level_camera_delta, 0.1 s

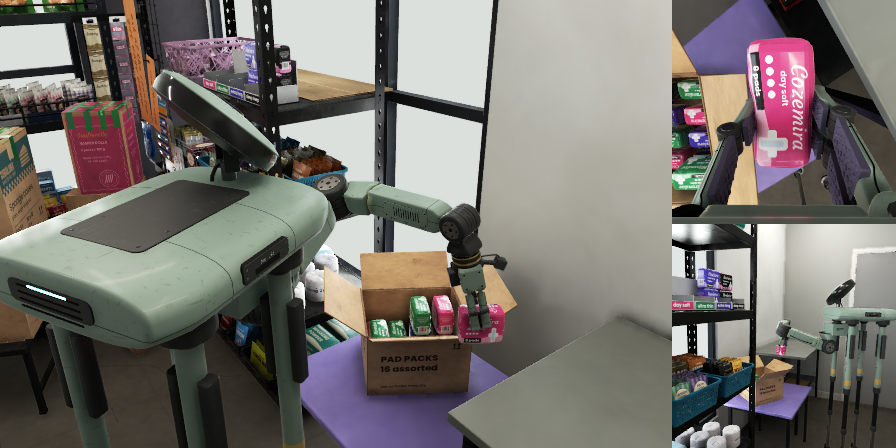R 318 725 1106, 24 97 0, -1 0 -100, 45. Base. Camera 1641, -1 40 92, 100 2 0

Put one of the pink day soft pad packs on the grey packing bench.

R515498474500481499499 B500500500
